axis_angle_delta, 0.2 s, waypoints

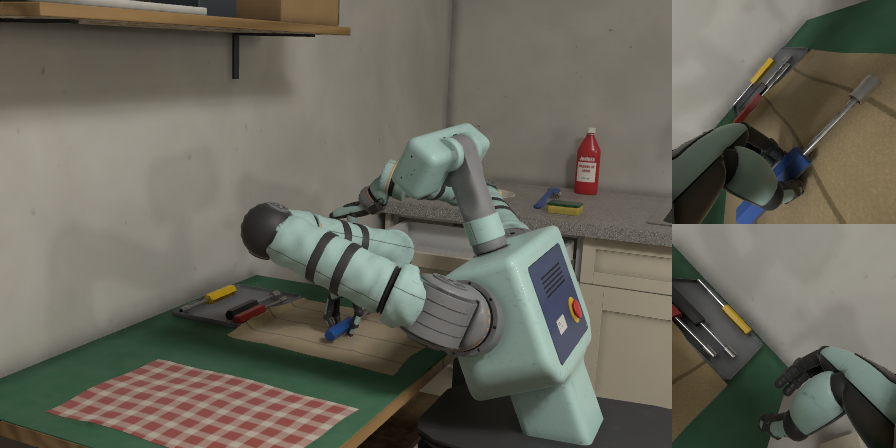R 554 -208 945, 17 0 -99, 99 -1 17, 32, tips 12 17 105, 18 61 106, 4 62 105. L 431 4 833, 0 0 -100, -100 1 0, 8, tips 12 -28 104, 17 -48 105, 3 -49 105. Base. Camera -257 1437 1369, 44 -88 -20, -89 -45 3

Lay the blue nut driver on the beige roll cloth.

right position: 0.0 0.0 0.0; gripper: 3.2; thumb: 0.0 0.0 0.0; index: 0.0 0.0 0.0; middle: 0.0 0.0 0.0
left position: -0.1 0.0 0.0; rotation: 0.20 0.98 -0.02 0.1; gripper: 0.0; thumb: 0.0 -0.2 0.0; index: 0.0 0.2 0.0; middle: 0.0 0.2 -0.1
base: 0.0 0.0 0.0
